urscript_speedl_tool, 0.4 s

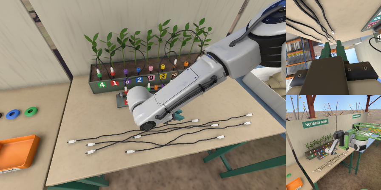R 158 456 269, 76 64 13, -11 -8 99, 19. Base. Head -12 50. Camera 539, 0 77 64, 100 0 0

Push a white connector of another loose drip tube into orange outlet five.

speedl(in_tool([0.002, -0.011, 0.076, -0.04, -0.17, -0.25]), a=5)
rq_move(203)
set_base([0.000, 0.000, 0.000])
set_head([0.00, 0.00])
